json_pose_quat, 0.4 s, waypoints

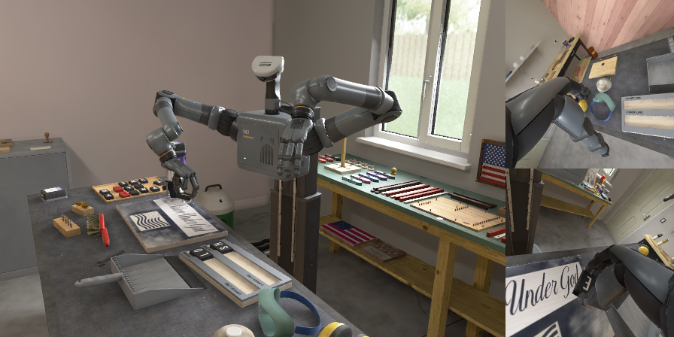R 425 -93 155, 1 -3 -100, -37 93 -3, 42, tips 17 17 123, 26 76 124, 6 76 124, -13 42 57. L 427 413 358, 0 1 -100, -90 -43 -1, 96, tips 17 13 122, 29 -106 123, 6 -107 125, -18 -107 121. Base. Camera 1333 1165 674, -68 -68 -27, -71 71 1
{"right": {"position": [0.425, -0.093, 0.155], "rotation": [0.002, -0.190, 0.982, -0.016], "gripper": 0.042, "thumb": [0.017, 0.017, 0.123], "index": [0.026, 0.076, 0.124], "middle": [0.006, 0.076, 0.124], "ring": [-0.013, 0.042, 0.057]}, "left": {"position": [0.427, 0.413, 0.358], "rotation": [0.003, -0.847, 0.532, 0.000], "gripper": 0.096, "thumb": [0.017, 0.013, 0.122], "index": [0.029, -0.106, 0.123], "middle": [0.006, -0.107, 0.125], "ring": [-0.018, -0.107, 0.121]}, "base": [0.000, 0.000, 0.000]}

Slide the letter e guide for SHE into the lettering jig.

{"right": {"position": [0.415, 0.024, 0.133], "rotation": [0.010, -0.383, 0.923, -0.022], "gripper": 0.027, "thumb": [0.018, 0.030, 0.122], "index": [0.025, 0.070, 0.123], "middle": [0.006, 0.070, 0.123], "ring": [-0.013, 0.041, 0.057]}}
